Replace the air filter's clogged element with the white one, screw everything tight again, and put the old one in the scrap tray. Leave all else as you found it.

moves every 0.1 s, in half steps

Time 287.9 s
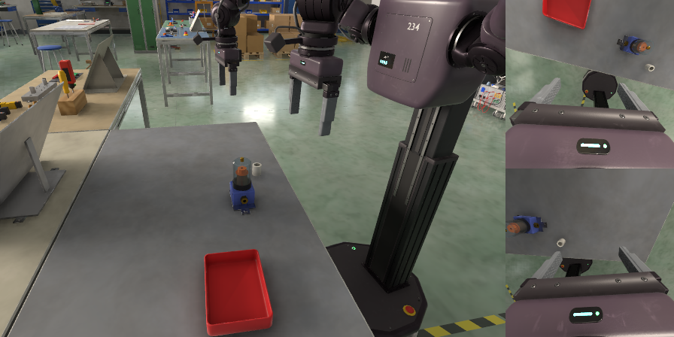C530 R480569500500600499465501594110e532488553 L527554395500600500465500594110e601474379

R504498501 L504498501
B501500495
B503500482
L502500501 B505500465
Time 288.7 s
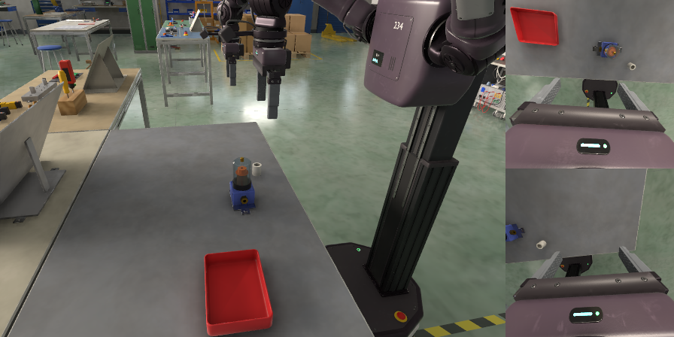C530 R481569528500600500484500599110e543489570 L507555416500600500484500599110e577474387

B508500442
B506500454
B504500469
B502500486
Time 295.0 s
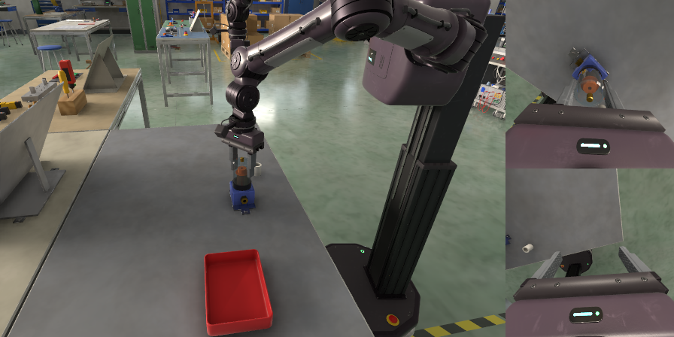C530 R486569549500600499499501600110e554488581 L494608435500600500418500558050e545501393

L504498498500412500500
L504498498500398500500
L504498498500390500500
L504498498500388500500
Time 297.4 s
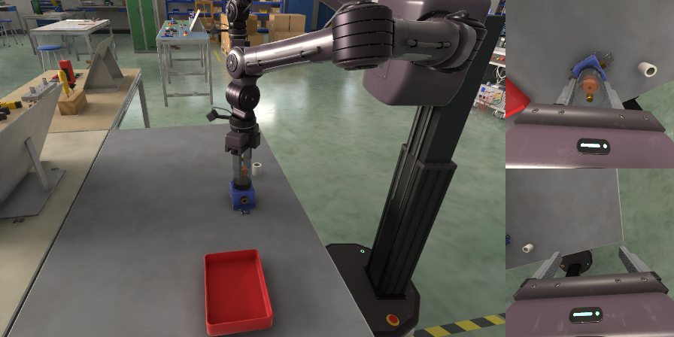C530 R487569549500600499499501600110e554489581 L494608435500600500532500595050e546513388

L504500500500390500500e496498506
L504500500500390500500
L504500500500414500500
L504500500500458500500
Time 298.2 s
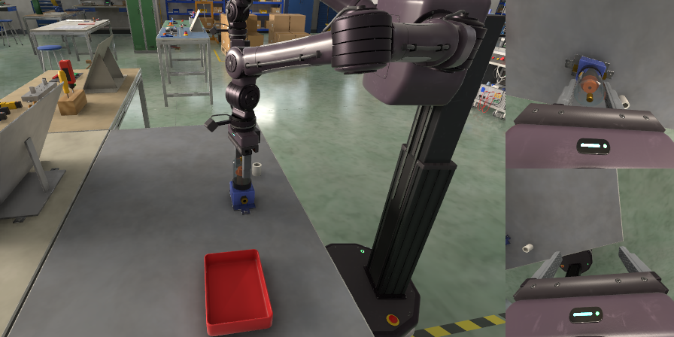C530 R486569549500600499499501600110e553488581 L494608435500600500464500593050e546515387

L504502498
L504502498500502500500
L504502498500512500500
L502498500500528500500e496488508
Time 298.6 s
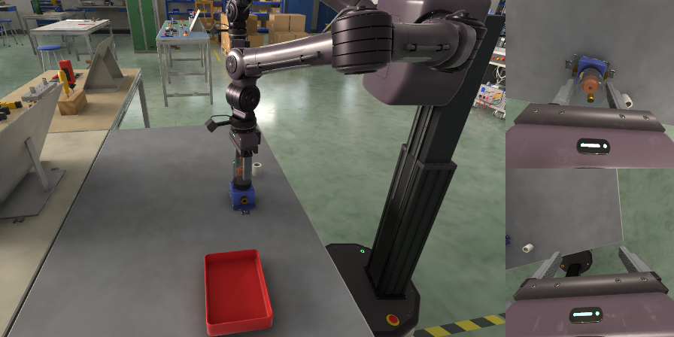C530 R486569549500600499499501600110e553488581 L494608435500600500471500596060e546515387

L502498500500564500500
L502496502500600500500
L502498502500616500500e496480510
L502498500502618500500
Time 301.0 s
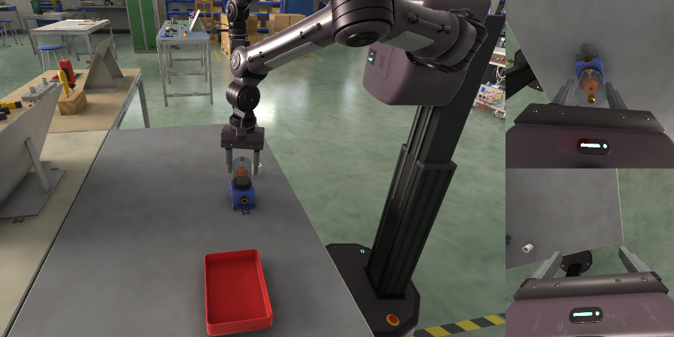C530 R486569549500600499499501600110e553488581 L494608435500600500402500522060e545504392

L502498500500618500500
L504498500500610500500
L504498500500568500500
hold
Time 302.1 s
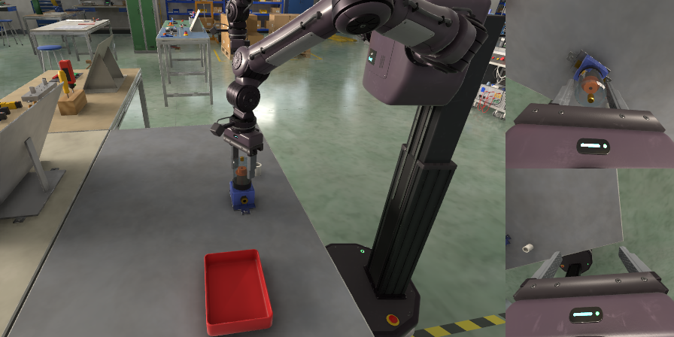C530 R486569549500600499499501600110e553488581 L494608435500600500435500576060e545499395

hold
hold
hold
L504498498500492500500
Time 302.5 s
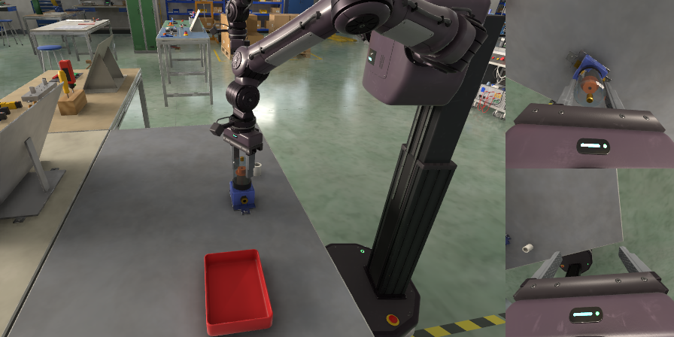C530 R486569549500600499499501600110e553488581 L494608435500600500435500576051e545499395

L504494498500452500500
L504492498500410500490
L504492498500390500500
L506492498500386500500
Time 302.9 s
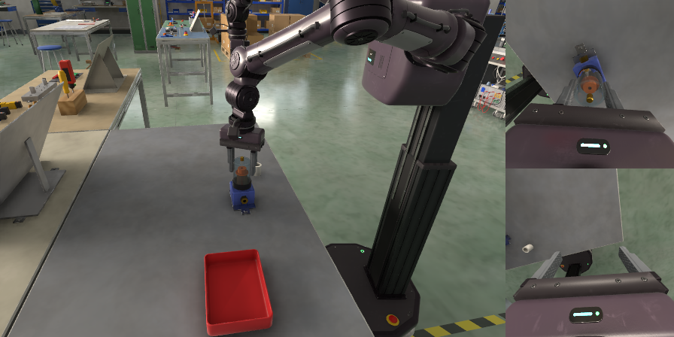C530 R486569549500600499499501600110e554488581 L494608435500600500405500530050e545503392

L506492498500386500500e498522494
L506492498500386500500e500520492
L506492498500386500500e498524494
L508492498500386500500e498522496
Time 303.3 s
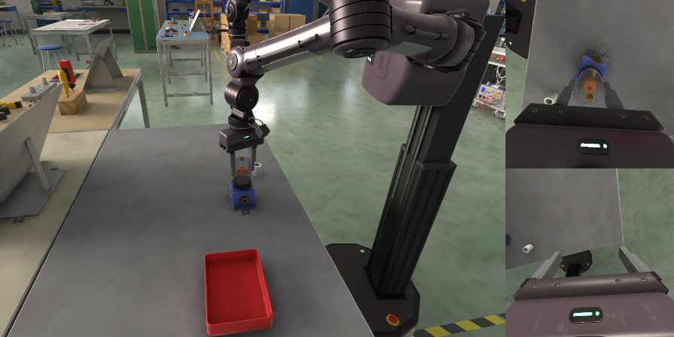C530 R486569549500600499499501600110e554488582 L493608435500600500421500439050e545508390

L508492498500386500500
L508492498500386500500
L508492498500386500500e498514500
L508492498500386500500e498504502
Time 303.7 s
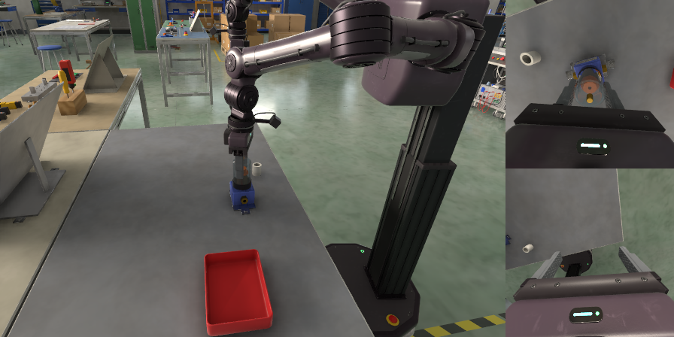C530 R486569549500600499499501600110e554488582 L493608435500600500495500400050e546512388

L508492500500386500500e496500506
L510492500500386500500e496500506
L510492500500386500500e496504506
L508492500500386500500e494500510
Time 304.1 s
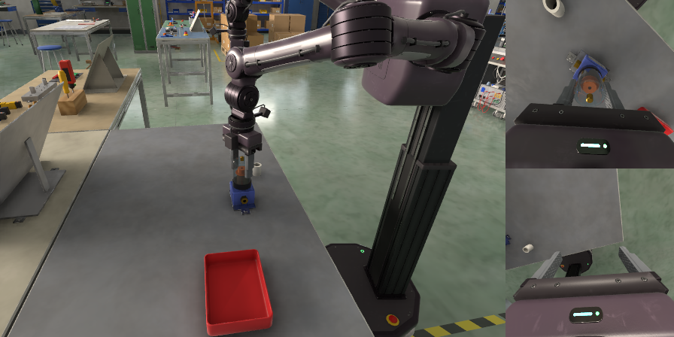C530 R486569549500600499499501600110e554488582 L493608435500600500572500431050e546512388

L508492500500386500500e496502506
L508492502500386500500e494498510
L508492502500386500500e494506508
L508492502500386500500e496500506
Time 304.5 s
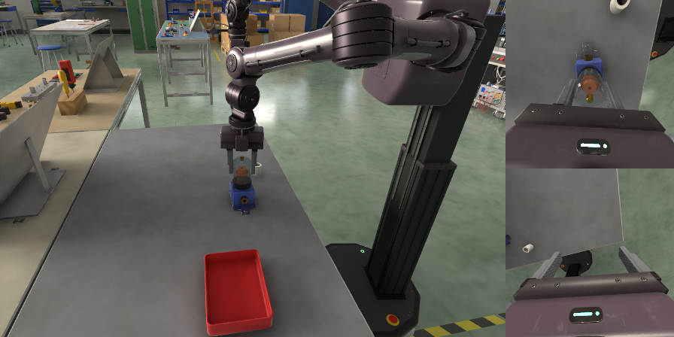C530 R486569549500600499499501600110e554488582 L494608435500600500600500499050e546512387

L506492502500386500500e494500510
L506492502500386500500e494498510
L506492502500386500500e496500506
L506492502500386500500e494496510
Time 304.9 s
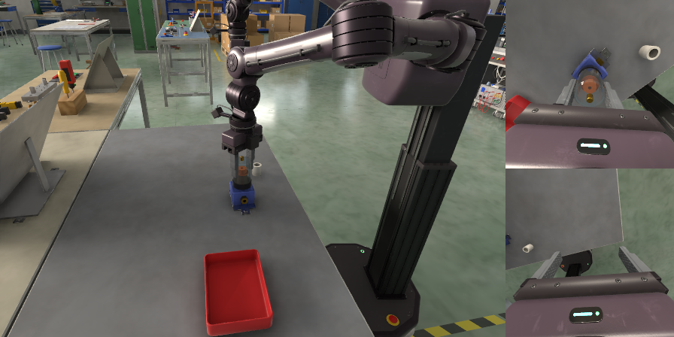C530 R486569549500600499499501600110e554488582 L494608435500600500557500582050e546512388

L504492502500386500500e494498510
L504492500500386500500
L504492500500386500500
L504492500500394500500
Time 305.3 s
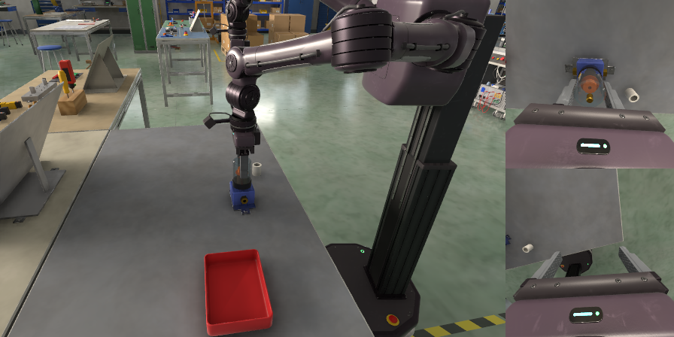C530 R486569549500600499499501600110e554488582 L494608435500600500476500597050e546514387

L504492500500434500500
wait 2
L504492498500500500500
L504492498500500500510
L504494498500502500500
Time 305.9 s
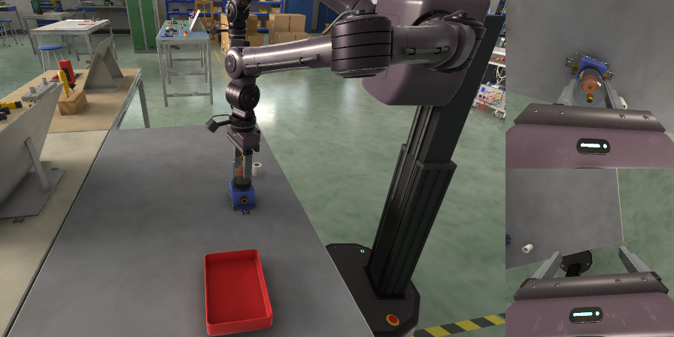C530 R486569549500600499499501600110e554488582 L494608435500600500458500591050e546516387

L504496498500504500500
L504498498500504500500
L504500498500506500500e494496510
L502500500500522500500e494492510
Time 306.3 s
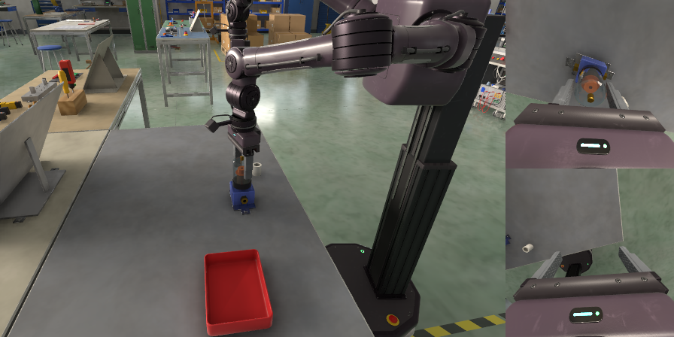C530 R487569549500600499499501600110e554488581 L494608435500600500459500591060e546516387

L500500500500544500500
L502500500500576500500
L502498500500604500500e496478510
L502498500500616500500
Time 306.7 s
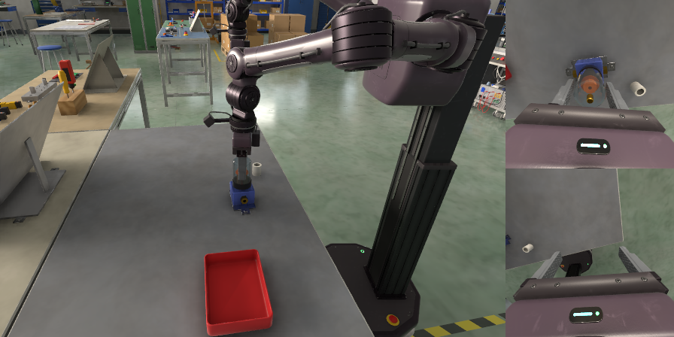C530 R486569549500600499499501600110e553489581 L494608435500600500514500599060e546513388

L502496500500616500500
L504498500500618500500e496478512
L502498500500618500500
L502498500500618500500
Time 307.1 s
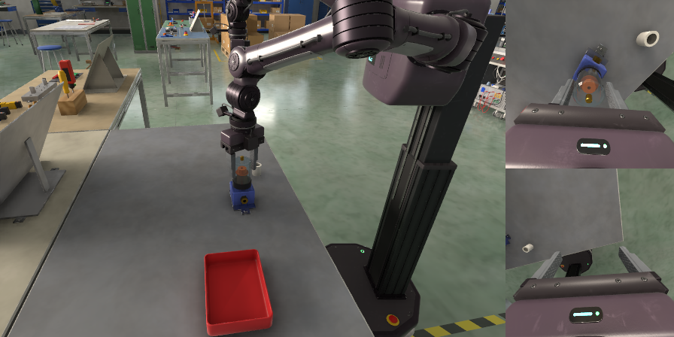C530 R486569549500600499499501600110e553488581 L494608435500600500586500551060e545508390

L502498500500618500500e496476516
L502498500500618500500e496488512
L502498498500616500500
L504500498500616500500e496502506
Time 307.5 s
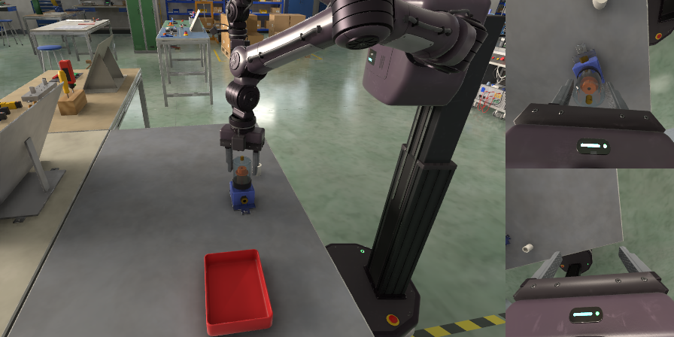C530 R486569549500600499499501600110e553489581 L494608435500600500594500465060e545504392

L502498500500618500500e496506504
L502498500500618500500
L502498500500618500500e496504504
L504498500500618500500
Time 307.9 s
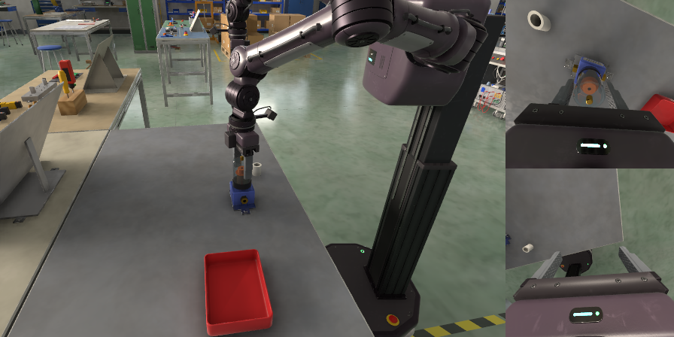C530 R486569549500600499499501600110e553488581 L494608435500600500531500405060e545504392

L504500498500618500500e498504502
L502498500500618500500e498506502
L502500498500618500500
L502498500500618500500e496502506
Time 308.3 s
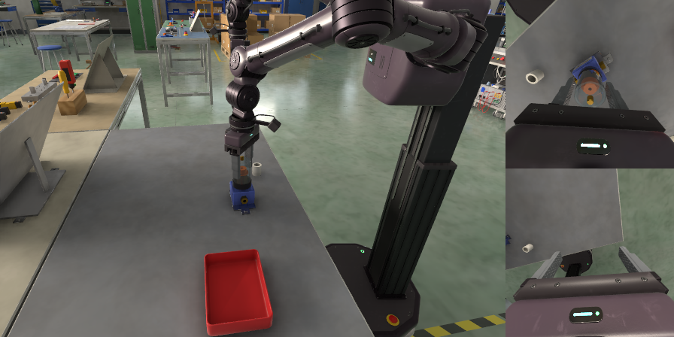C530 R486569549500600499499501600110e553489581 L494608435500600500455500411060e545504392

L502498500500618500500
L502498498502616500500e496506504
L502498500500618500500e496506504
L504500498500618500500e496502506
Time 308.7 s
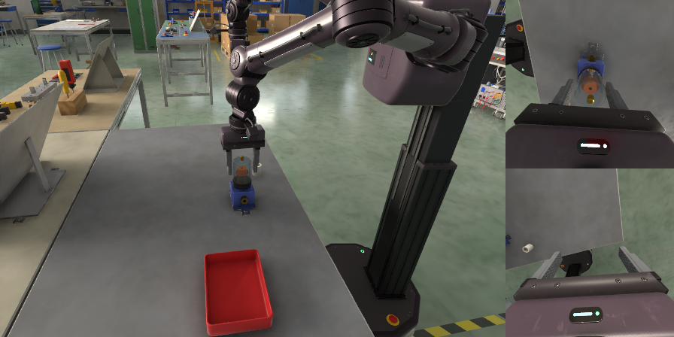C530 R486569549500600499499501600110e553488581 L494608435500600500400500491060e545504392

L504498500500618500500
L502498500500618500500
L502498500500610500500
L504498500500568500500
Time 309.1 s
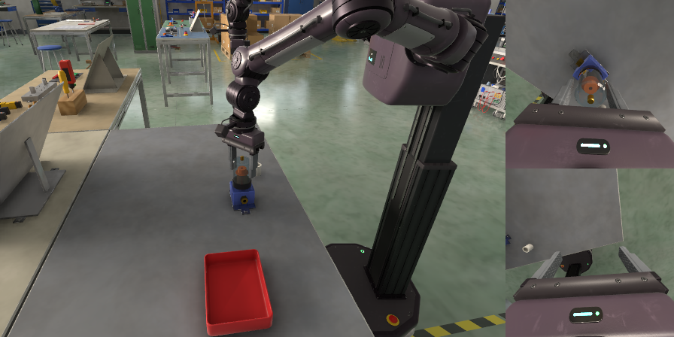C530 R486569549500600499499501600110e553488581 L494608435500600500423500563060e545500394

hold
L502498498500502500500
hold
L502500498500500500484
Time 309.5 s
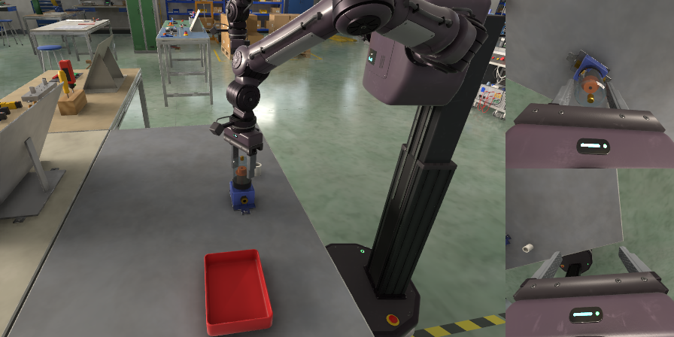C530 R486569549500600499499501600110e553488581 L494608435500600500437500578060e545499394

hold
L502498500
hold
hold
hold
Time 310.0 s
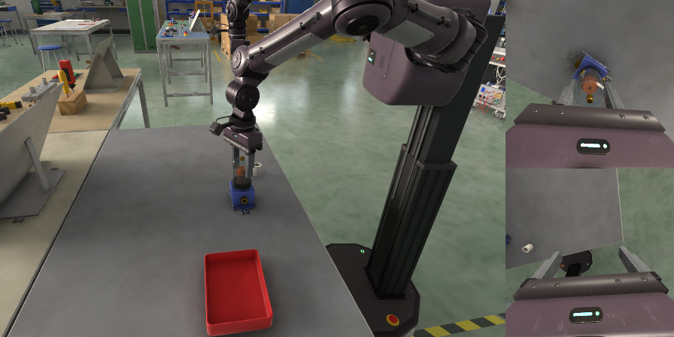C530 R486569549500600499499501600110e553488581 L494608435500600500437500578051e545499395

L504498498500492500500
L504496498500452500500
L504492498500408500490
L504492498500390500500
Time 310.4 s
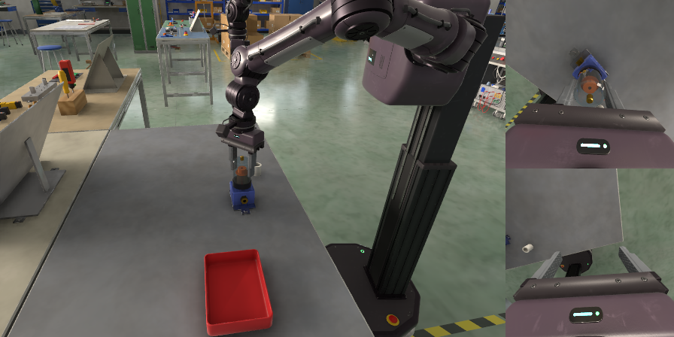C530 R486569549500600499499501600110e554488581 L494608435500600500414500551051e545502393

L504492498500386500500
L504492498500386500500
L506492498500386500500
L506492498500386500500
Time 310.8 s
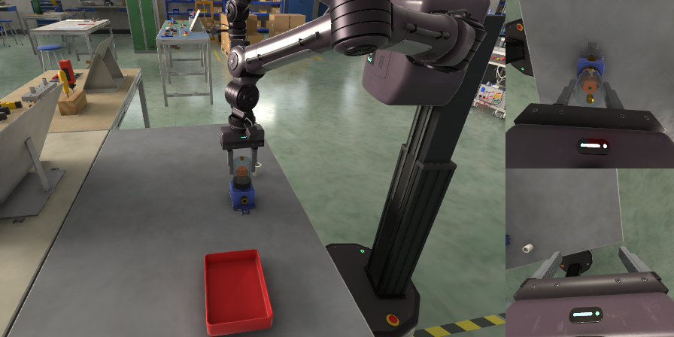C530 R486569549500600499499501600110e554488582 L493608435500600500405500468051e545508390

L506492498500386500500
L506492498500386500500
L506492498500386500500e498506502
L506492498500386500500e496500506
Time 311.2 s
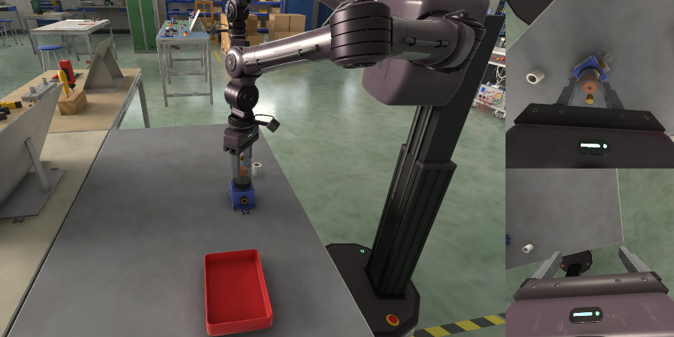C530 R486569549500600499499501600110e554488582 L493608435500600500463500407051e546512388

L506492500500386500500e496502506
L506492500500386500500e496500506
L508492500500386500500e496502506
L508492500500386500500e494498510
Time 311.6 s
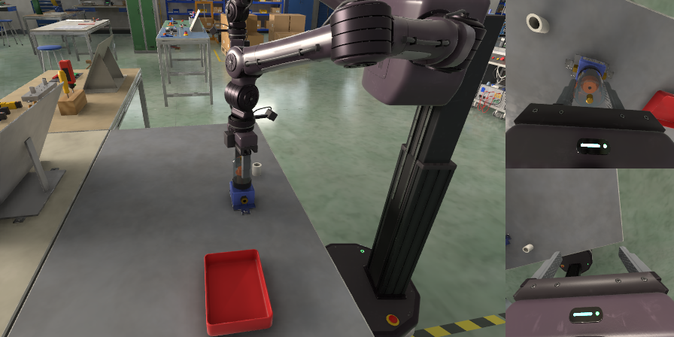C530 R486569549500600499499501600110e554488582 L493608435500600500546500411051e546512388

L506492500500386500500e494498510
L506492500500386500500e496496508
L506492500500386500500e496504506
L506492500500386500500e496502506
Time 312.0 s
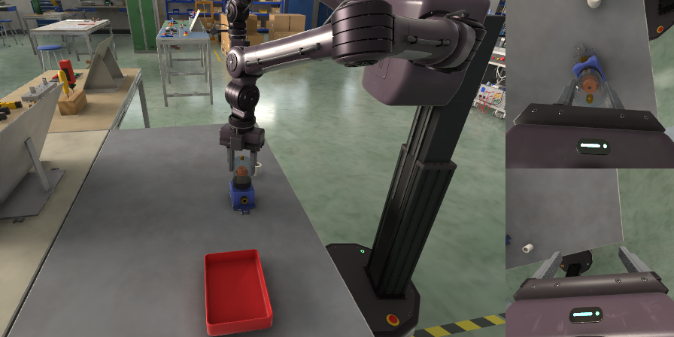C530 R486569549500600499499501600110e554489582 L493608435500600500597500478051e546512388

L506492500500386500500e496502506
L506492502500386500500e494496510
L506492502500386500500e494504508
L504492500500386500500e496500506
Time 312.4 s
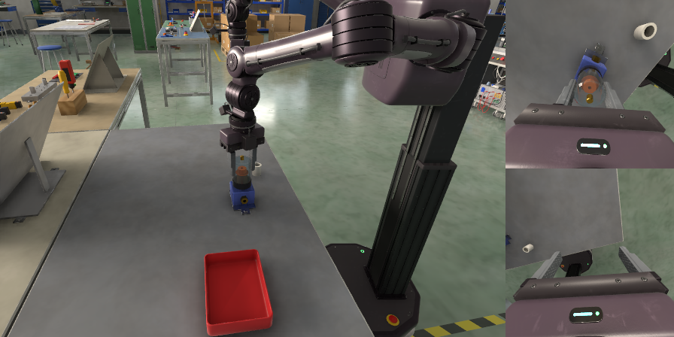C530 R486569549500600499499501600110e554488582 L494608435500600500580500560051e546512388

L504492500500386500500e494500510
L504492500500386500500e494498510
L504492500500386500500e494498510
L504492500500386500500e494510508
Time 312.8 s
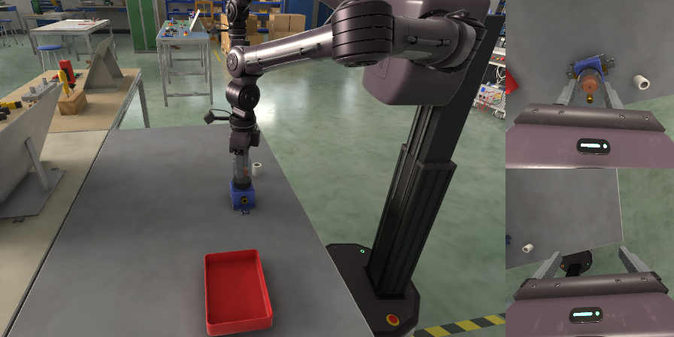C530 R486569549500600499499501600110e554488582 L494608435500600500507500600051e546512388

L504492500500394500500e496518502
L504492500500434500500
L504492500500476500500
hold
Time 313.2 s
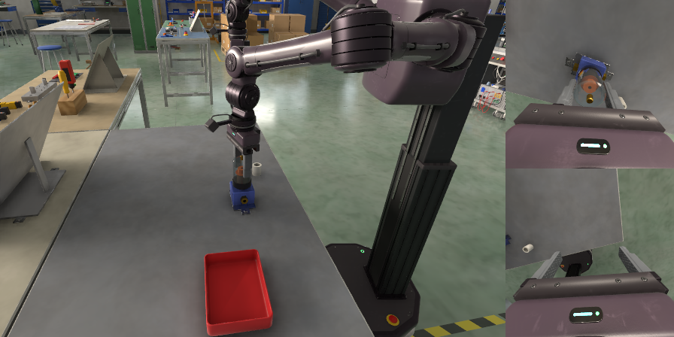C530 R486569549500600499499501600110e554488582 L494607435500600500457500590051e546514387

hold
L504494498500504500510
L504496498500506500500
L504498498
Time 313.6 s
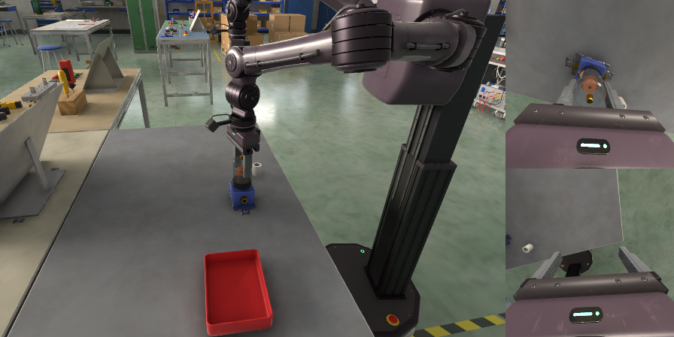C530 R486569549500600499499501600110e554488582 L494607435500600500458500591051e546514387

L504500498500510500500
L502500500500544500500
L500500500500584500500
L500500500500606500500e494480514
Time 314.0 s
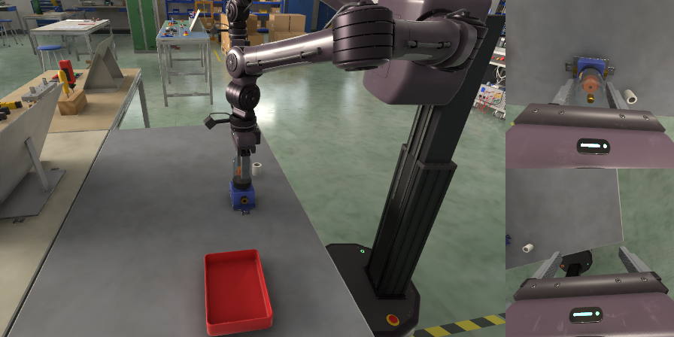C530 R486569549500600499499501600110e553488581 L494608435500600500490500600061e546513388

L502500500500614500500
L502496502500618500500e494476516
L504496500500618500500
L504498498500618500500e496474516
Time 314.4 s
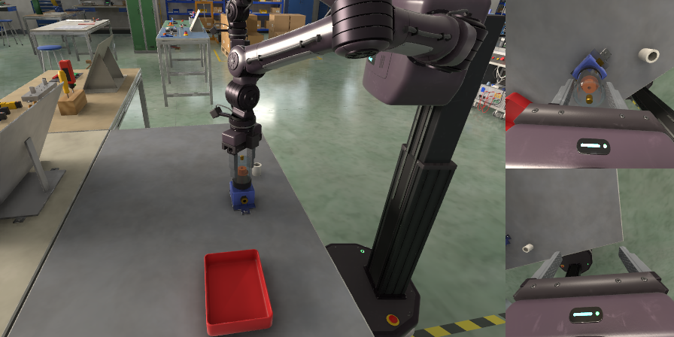C530 R486569549500600499499501600110e553488581 L494607435500600500571500571061e545508390

L504500500500610500500
L502498500500568500500
hold
L502498500500502500500
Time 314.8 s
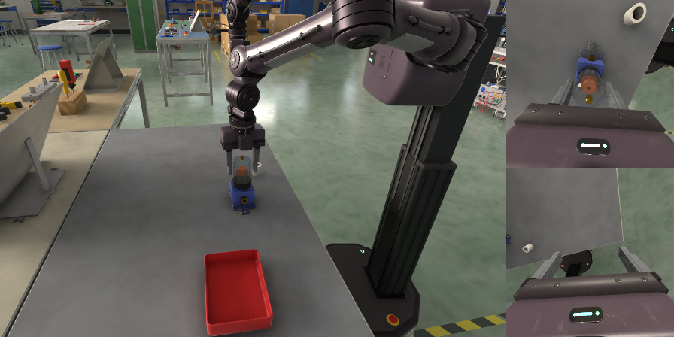C530 R486569549500600499499501600110e553489581 L494608435500600500597500525061e545504391

hold
L504500500500500500484
hold
L502498498
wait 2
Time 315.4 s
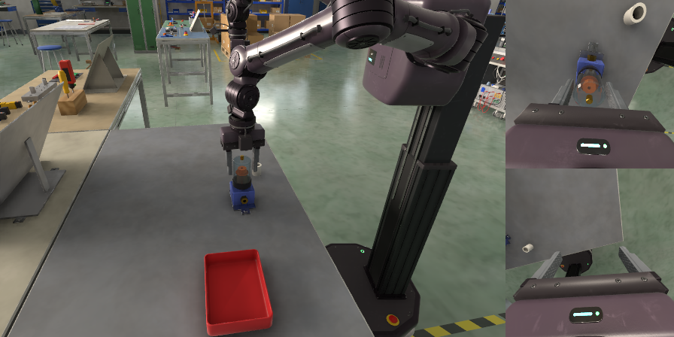C530 R486569549500600499499501600110e553488581 L494608435500600500597500525061e545504391

hold
hold
hold
L504498500500492500500
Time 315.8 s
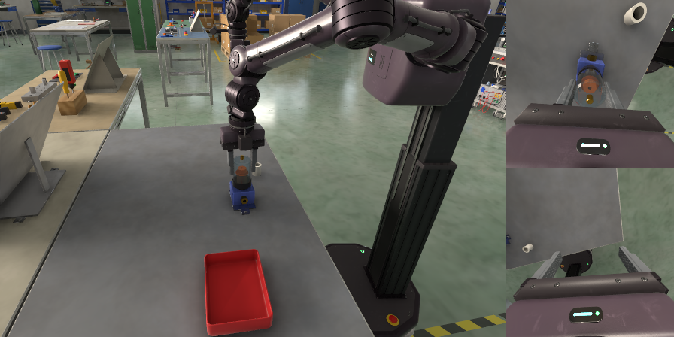C530 R486569549500600499499501600110e553488581 L494608435500600500597500525050e545504391

L504496500500454500492
L504492500500414500500e498516496
L504492500500396500500e498518496
L504492500500394500500e498522496
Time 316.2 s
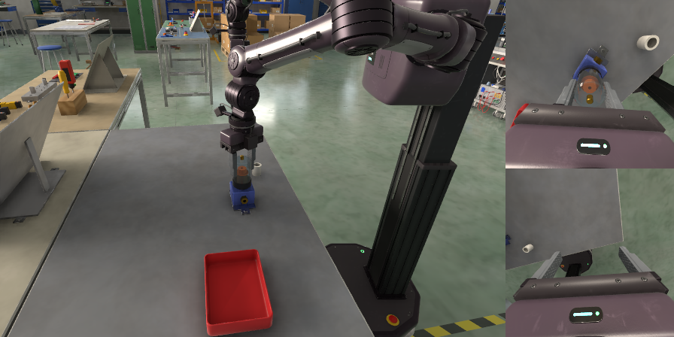C530 R486569549500600499499501600110e554488581 L494608435500600500570500572050e545507390

L504492500500394500500e498520498
L504492500500392500500e498520498
L504494500500392500500e496524500
L502500500500400500500
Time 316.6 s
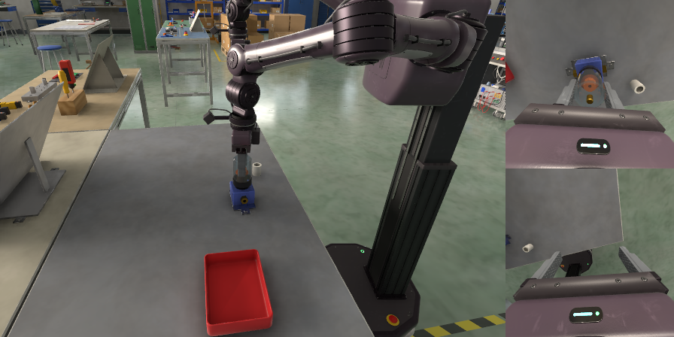C530 R487568549500600499499501600110e554488581 L494606435500600500495500600050e546512388

L500500500500438500500
L502500500500478500500
hold
hold
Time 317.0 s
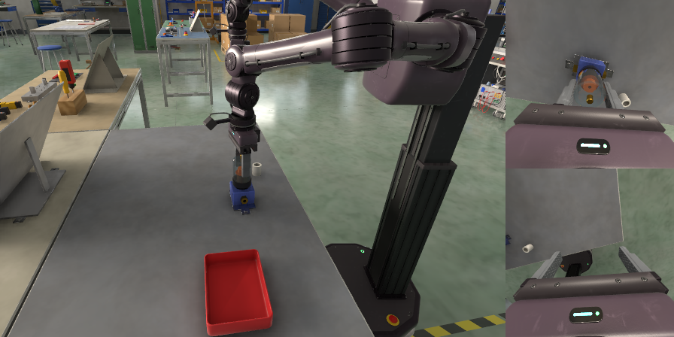C530 R486569549500600499499501600110e553488581 L494607435500600500468500595050e546514387

hold
hold
L502482498500506500500
L502462498500514500500e500466508
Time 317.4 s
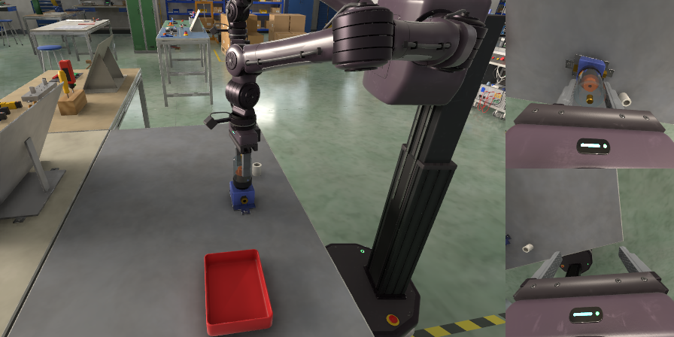C530 R486569549500600499499501600110e553488581 L494605435500600500470500595050e546513387

L502440500500540500500e504442510
L502424498500566500500e508428514
L498428490500578500500e510434514
L494444478500580500500e510452510
